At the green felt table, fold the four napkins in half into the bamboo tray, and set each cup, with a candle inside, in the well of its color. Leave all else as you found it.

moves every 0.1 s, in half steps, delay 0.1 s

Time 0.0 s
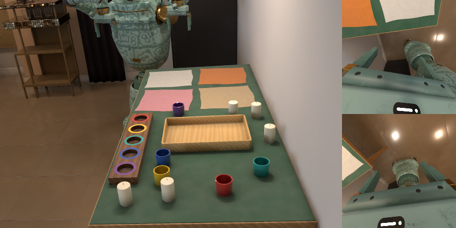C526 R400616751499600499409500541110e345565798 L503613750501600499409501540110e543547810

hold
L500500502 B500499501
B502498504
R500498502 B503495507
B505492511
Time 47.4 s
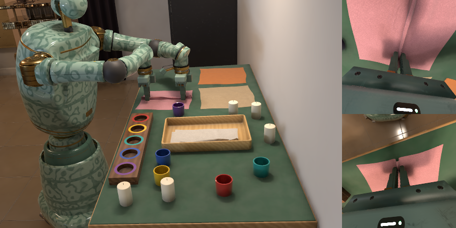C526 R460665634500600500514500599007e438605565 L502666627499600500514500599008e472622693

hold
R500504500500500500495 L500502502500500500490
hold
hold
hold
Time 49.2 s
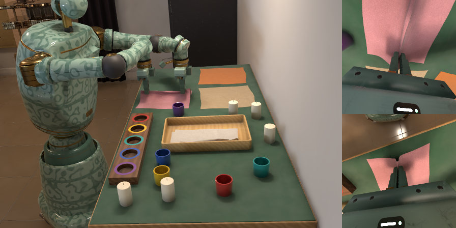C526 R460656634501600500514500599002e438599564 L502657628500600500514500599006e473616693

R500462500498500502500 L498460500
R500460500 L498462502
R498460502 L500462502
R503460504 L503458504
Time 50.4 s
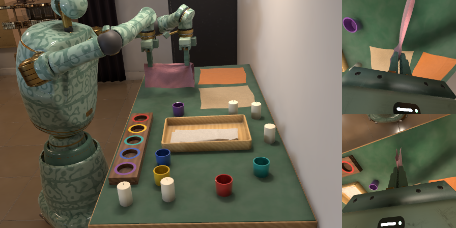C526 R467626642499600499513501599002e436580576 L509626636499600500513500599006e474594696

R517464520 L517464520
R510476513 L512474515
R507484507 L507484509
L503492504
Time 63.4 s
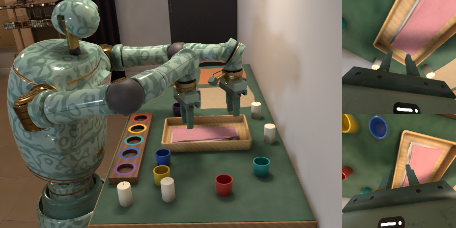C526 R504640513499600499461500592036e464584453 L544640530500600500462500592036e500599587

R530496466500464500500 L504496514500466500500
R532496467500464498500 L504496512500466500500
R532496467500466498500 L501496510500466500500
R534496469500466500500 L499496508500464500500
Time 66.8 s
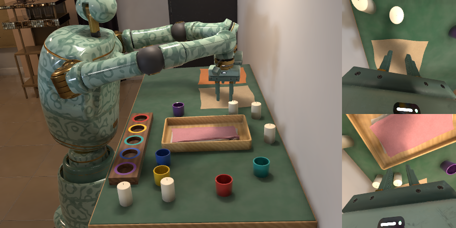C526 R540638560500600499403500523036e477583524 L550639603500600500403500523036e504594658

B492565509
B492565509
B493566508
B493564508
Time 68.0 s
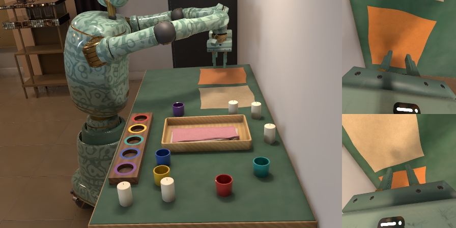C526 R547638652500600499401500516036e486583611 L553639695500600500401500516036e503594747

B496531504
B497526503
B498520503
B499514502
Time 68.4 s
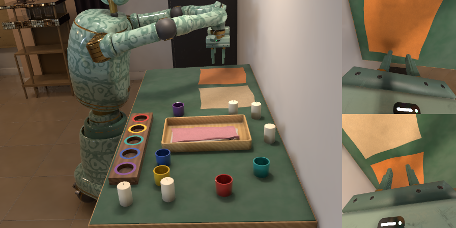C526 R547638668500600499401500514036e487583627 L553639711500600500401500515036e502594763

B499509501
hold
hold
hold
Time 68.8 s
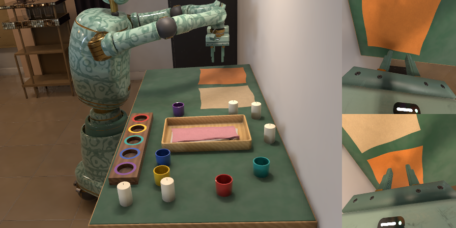C526 R547638673500600499401500514036e488583632 L553639717500600500401500514036e502594767

hold
hold
R500506502 L500506500
R502514502 L502514500
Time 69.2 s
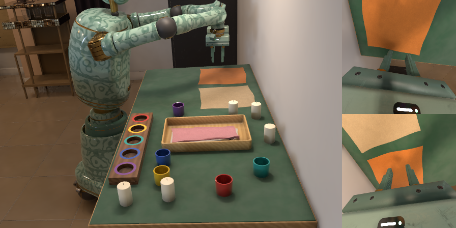C526 R547638673500600499401500514036e488583631 L553639716500600500401500514036e502594767

R506528503500498500500 L504528501500498500500
R511540505 L506538503
R513550504500498500500 L508548503500498500500
R513554504500496500500 L510554501500496500500
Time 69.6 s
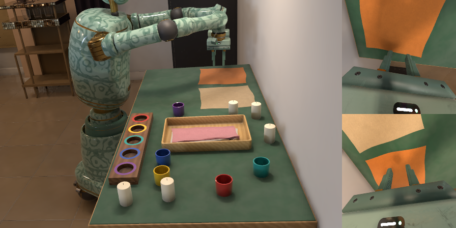C526 R549644673500600499401500513036e489587633 L554645717500600500401500513036e502597767

R511552505 L508552501
R508548503 L506548501
R506540501 L506540499500500498500
R504532499 L504532499
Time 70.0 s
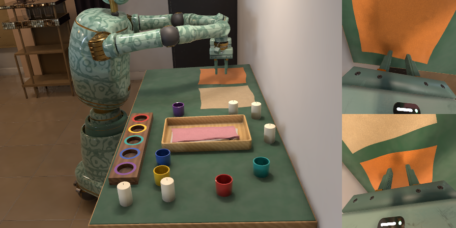C526 R552656674499600499401499511036e490594637 L556657717499600500401499511036e503604766

R504522499 L502520500
R500512500 L500512500
R498504500
hold
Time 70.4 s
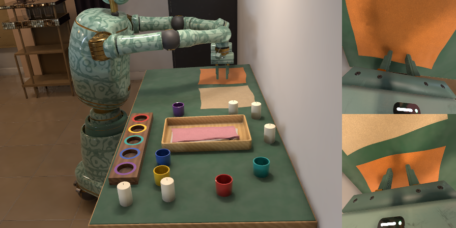C526 R552661674499600499401500511036e491598638 L557662717500600500401500511036e502607765

hold
R500500500 L500500500
R500504500 L500504500
R498508502 L498508498
R498510502 L496512501
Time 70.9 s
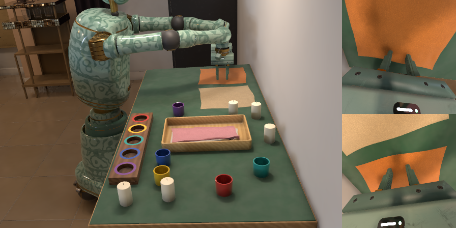C526 R553662674500600499401500511036e491598638 L557663717500600500401500511036e502608765

R498512500 L496514501
R498512500 L498514500
R498510500 L498510500
R498506500502500498500 L498504500
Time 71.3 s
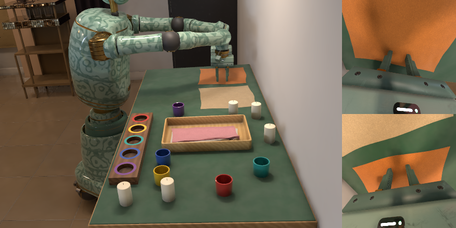C526 R552665675500600499401500511036e491600638 L557666717500600500401500511036e502610765

hold
hold
R500506500500500502494 L500504500500500500496
hold
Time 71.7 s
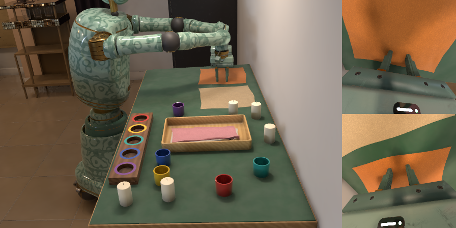C526 R552665675501600500401501511036e491600637 L557666717500600500401500511035e502610765

R498506500
hold
L500504500
R498506500500500502495 L500504500500500500494
hold
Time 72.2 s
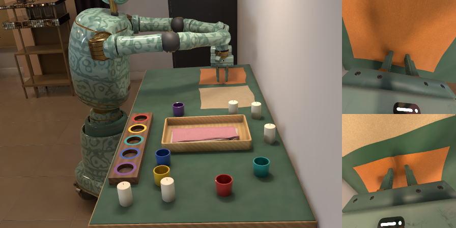C526 R553665674501600500401501511031e491600637 L557666717500600500401500511031e502610765

hold
hold
R498506500500500500496 L502504500500500498496
hold
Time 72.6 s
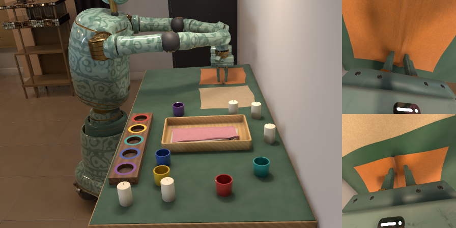C526 R553665674501600500401501512023e491600638 L556666717500600500401500511023e502610765

hold
hold
hold
R498504500498498502495 L500504500500500500494
hold
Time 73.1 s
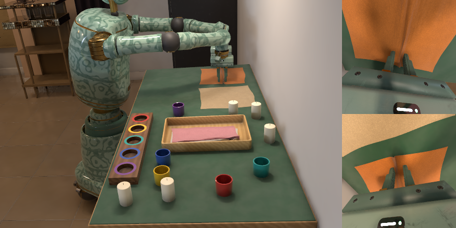C526 R552665674501600500401501511018e491600637 L556666717500600500401500512017e502610765

R498504500500500500500
hold
hold
hold
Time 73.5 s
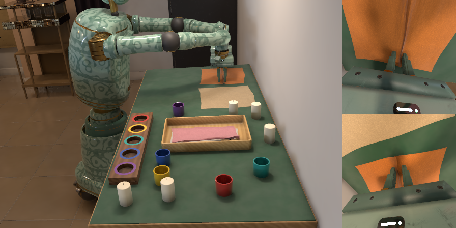C526 R552665674501600500401501511018e491600637 L556666717500600500401500512017e502610765

R498504500500500502494 L502504502500500500495
hold
L500502500
hold
R498504500500500500496 L500502500500500498496
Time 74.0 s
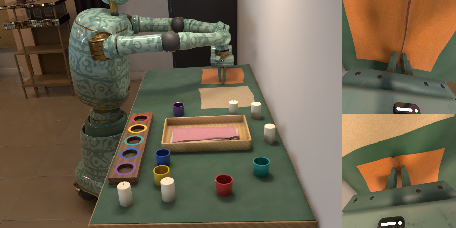C526 R552665674500600500401500511012e491600637 L557666717499600500401499512012e502610765

hold
hold
hold
R500504500500500502495 L500502502500500500495
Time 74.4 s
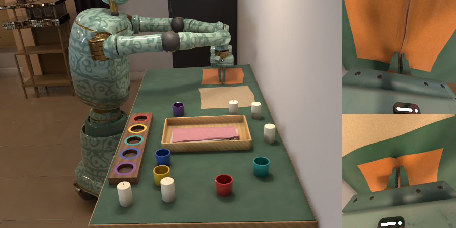C526 R552665674501600500401501511007e491600637 L557666717500600500401500512007e502610765

hold
hold
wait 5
R500502500 L500500500
R500498500 L500496500
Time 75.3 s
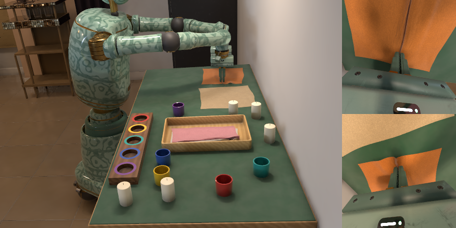C526 R552665674500600500401500511002e491600638 L556666717500600500401500512002e502610765

R498490500 L500488500
R498480500 L500478502
R498470500 L498470500
R498468500 L498468500
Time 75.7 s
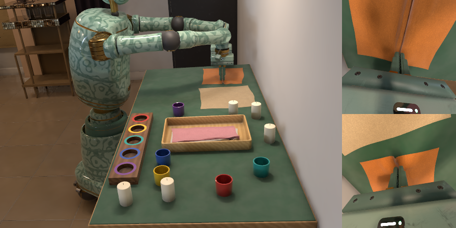C526 R552662674500600500401500511002e491599637 L557663717500600500401500512002e502609765

R498466500 L498466500
R498464500 L500464500
R500464500 L498464500
R500464500498500500500 L498464500
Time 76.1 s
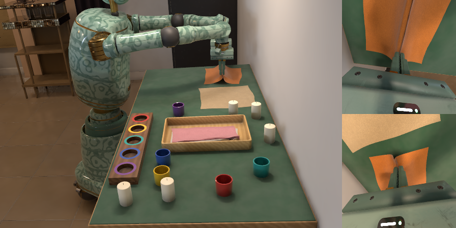C526 R552654675500600500401500511002e490594637 L557656717500600500401500512002e502605765

R498464500 L498464500
R498464502 L500464500
R494466503500502500500 L500464502500502500500
R491466505500506500500 L499466504500504500500
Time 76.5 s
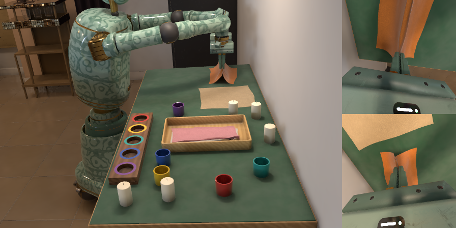C526 R552647675500600499401500511002e490590638 L557648717500600500401500512002e503600765

R483468510500512500500 L499468508500510500500
R476470517500516500500 L500472512500518500500
R467474525500522500500 L498474516500524500500
R460476532500528500500 L498476518502528500500
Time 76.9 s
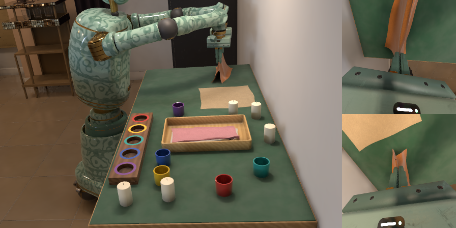C526 R548640678500600499402500521002e489585637 L557641719500600499402500522002e502597766

R455478536500532500500 L499476520502532500500
R453478539500534500500 L501478520500534500500
R453478541500536502500 L499478520500534500500
R453478543500536502500 L498480518500534500500
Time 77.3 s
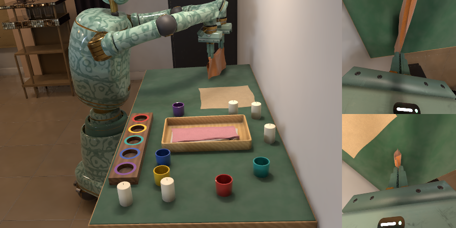C526 R538636686500600499411501545002e487581634 L557636723500600500411500545002e502596769

R456478544500534500500 L496478517500534500500
R456478546500534500500 L494478515502534500500
R456478546500534500500 L494478513502534500500
R458478548500534500500 L494478513500534500500
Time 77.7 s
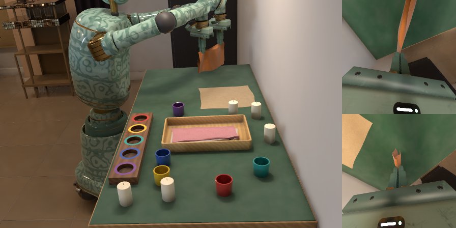C526 R530632695500600499424501565002e487578636 L557632727500600500424500565002e502595771

R460478550500536500500 L493478511500534500500
R460478550500536502500 L491478511500534500500
R462480550500534502500 L489478510500534500500
R465478551500534500500 L489478508500536500500
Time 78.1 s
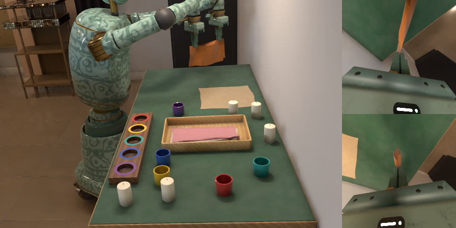C526 R520627707500600500446500584002e486575642 L555627729500600500446500584002e501594773

R465478553498534500500e496496543 L487478508500534502500
R467478553500534500500 L485478508502534502500
R469480553500534500500 L485480506500534500500
R471480550500532498500 L484482504500532500500e494484517
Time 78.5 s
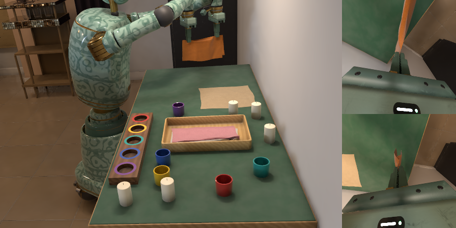C526 R513622719500600499470501595002e485574651 L553622731500600500471500596002e501592775

R476484544500526500500 L484484504500526500500e494478517
R482486533500520500500 L486484504500520500500
R487490522500514500500 L490490501500514500500
R492494513500510500500 L494494501500510500500
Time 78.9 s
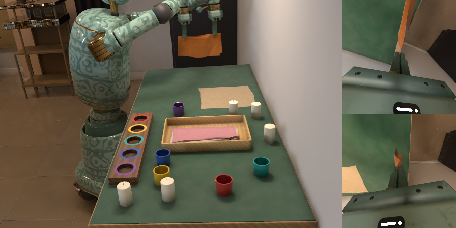C526 R508619727500600499488501599002e483573660 L550619732500600500489500599002e500589779

R495498507
R498498502 L498498500
hold
hold
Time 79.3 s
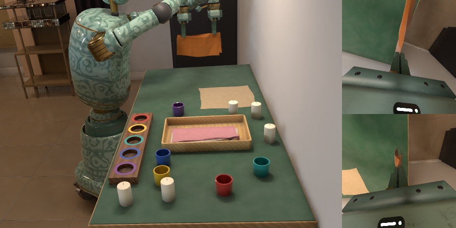C526 R508618729500600499492501600002e482572662 L550619732500600500492500600002e500589779

hold
hold
hold
hold
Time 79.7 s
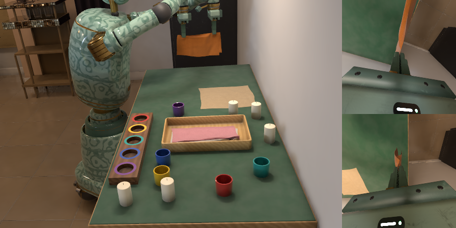C526 R508618729500600499492501600002e482572662 L550619732500600500492500600002e500589779

hold
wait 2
B500498500
B501493499
B501486498
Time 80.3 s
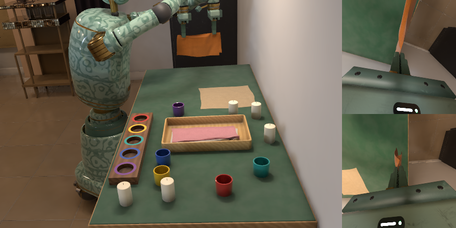C526 R508618729500600499492501600002e482572661 L550619732500600500492500600002e500589779

B502479497
B503472496
B503466496
B504460495
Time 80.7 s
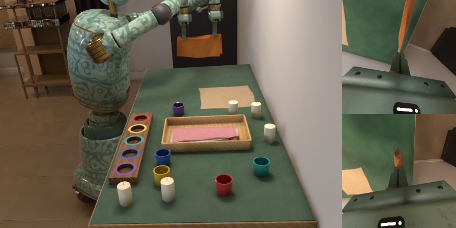C526 R508618719500600499492501600002e482572652 L550619722500600500493500600002e500589769

B505454494
B505449494
B505444493
B505440492
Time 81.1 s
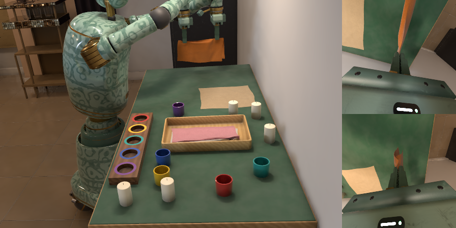C526 R508618697499600499494501600002e481572630 L550619699500600500495500600002e501589747

B506437492
B506434492
B506432491
B506430491
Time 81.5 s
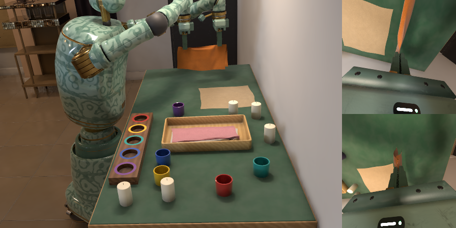C526 R507618666499600499497501600002e479572600 L549619667500600500497500600002e502589716

B507429491
B507429491
B506430491
B506432491
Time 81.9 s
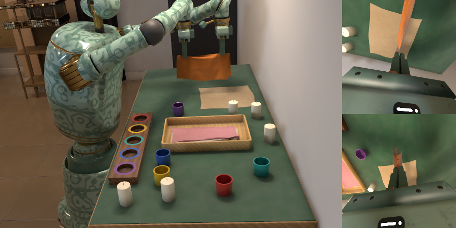C526 R506618631499600499499501600002e475572566 L548619631500600500500500600002e502589682

B506433491
B506436491
B506439492
B505443493
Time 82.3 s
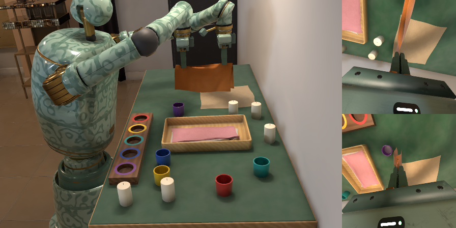C526 R503618598499600499502501600002e471572534 L545619597500600500503500600002e501589649

B505448494
B504453494
B504458494
B504464495
